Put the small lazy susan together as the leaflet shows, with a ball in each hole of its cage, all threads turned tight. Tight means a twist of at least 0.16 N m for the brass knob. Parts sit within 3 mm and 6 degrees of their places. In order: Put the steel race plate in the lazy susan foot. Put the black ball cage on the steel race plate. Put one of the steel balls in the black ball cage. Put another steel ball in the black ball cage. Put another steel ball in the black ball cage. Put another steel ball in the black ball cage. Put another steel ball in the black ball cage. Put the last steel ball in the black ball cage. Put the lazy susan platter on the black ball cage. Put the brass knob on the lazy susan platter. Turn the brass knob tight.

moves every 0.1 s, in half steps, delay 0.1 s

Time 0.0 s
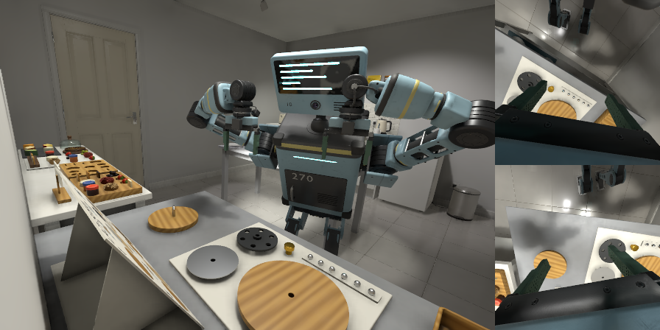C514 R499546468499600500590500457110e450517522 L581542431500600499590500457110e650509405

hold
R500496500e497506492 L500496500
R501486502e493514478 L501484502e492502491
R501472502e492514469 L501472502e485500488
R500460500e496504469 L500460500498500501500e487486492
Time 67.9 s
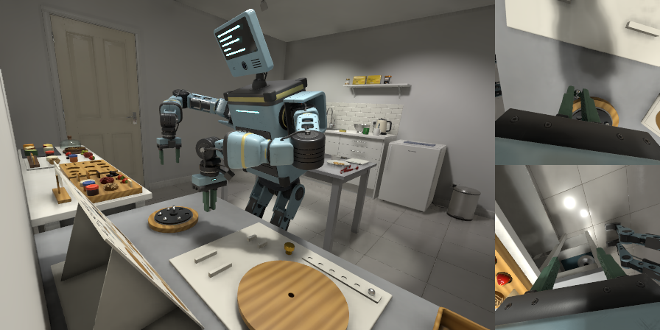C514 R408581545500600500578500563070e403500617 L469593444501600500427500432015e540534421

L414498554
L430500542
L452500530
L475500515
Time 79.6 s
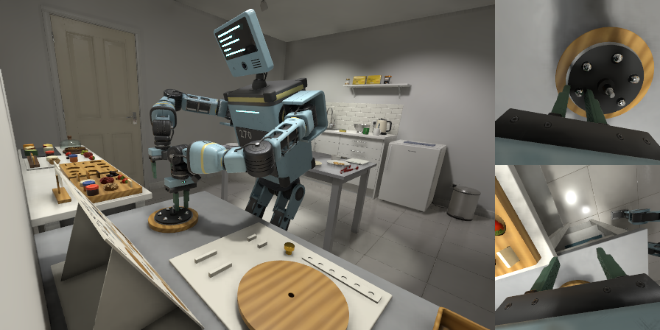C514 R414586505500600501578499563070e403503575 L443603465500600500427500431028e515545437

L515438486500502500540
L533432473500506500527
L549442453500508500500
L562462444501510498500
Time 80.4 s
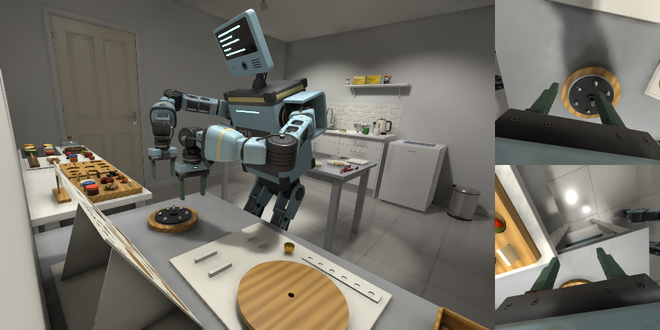C514 R414586505500600500578500563070e403503576 L458586451500600500422500437070e531537425

hold
hold
B500501501
B500505503
B499511505
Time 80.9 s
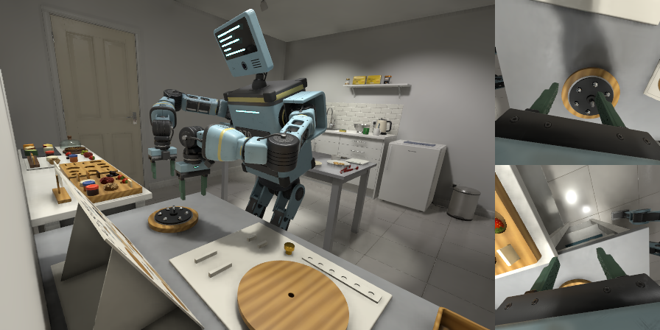C514 R414586504500600500578500563070e404503574 L458586450500600500422500437070e532537424

B499516508
B499521510
B498525512
B497529514
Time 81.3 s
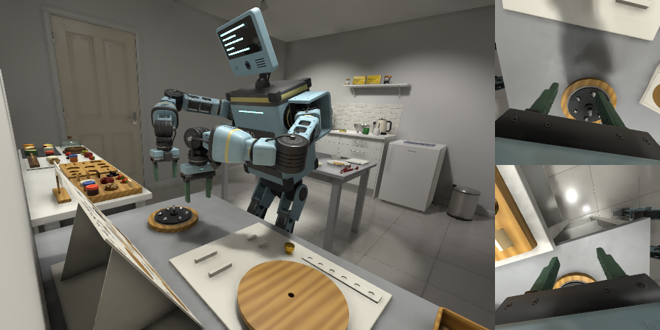C514 R420586496500600500576500565070e409503564 L466586443500600500424500435070e542537418

B497532516
B498534518
B498536518
B497536518
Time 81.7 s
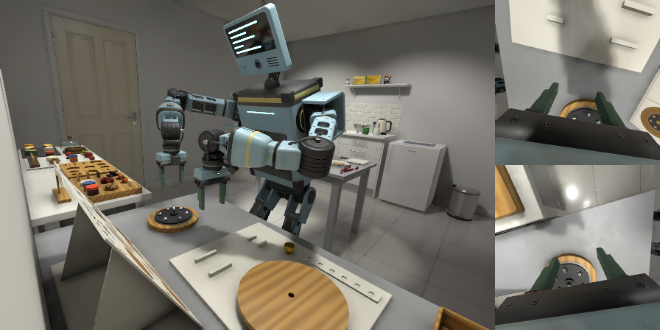C514 R433586480500600500573500569070e419503547 L482586429500600500427500431070e559537408

B497536518
B497534518
B497532516
B498530515
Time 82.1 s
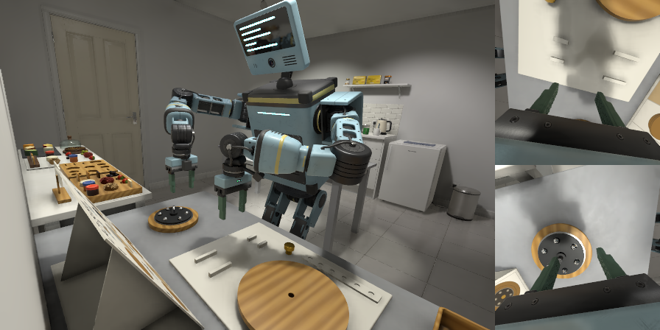C514 R449586464500600500569500573070e430503531 L500586416500600500431500428070e578537399

B498526513
B499522511
B499517509
B499512506
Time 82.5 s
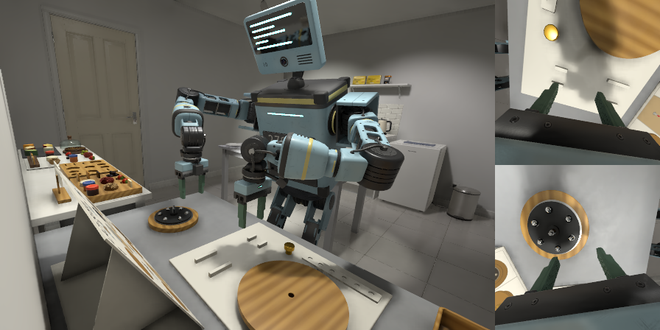C514 R460586452500600500566500575070e438503520 L512586407500600500434500425070e590537393

B499506503
B500503502
B501504503
B501510505
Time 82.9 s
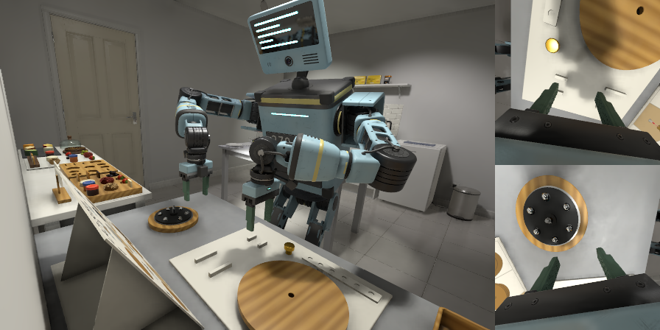C514 R462586450500600500565500576070e440503517 L516586405500600500435500424070e593537392

B502516508
B502521510
B502525513
B503529515
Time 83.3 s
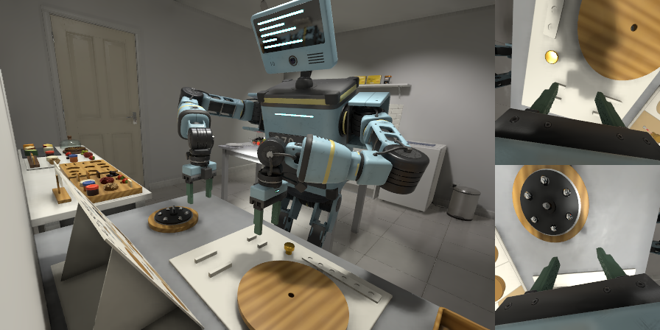C514 R469586442500600500563500577070e446503507 L524586398500600500437500423070e602537387

B504532517
B504534517
B503536518
B503537519
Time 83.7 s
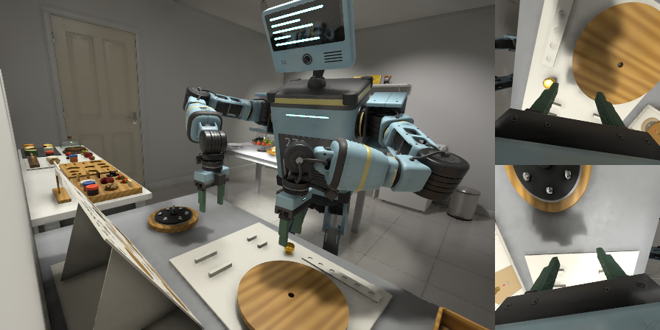C514 R483586426500600500559500581070e457503490 L540586385500600500441500420070e620537378

B503536519
B503534518
B503532516
B503529515
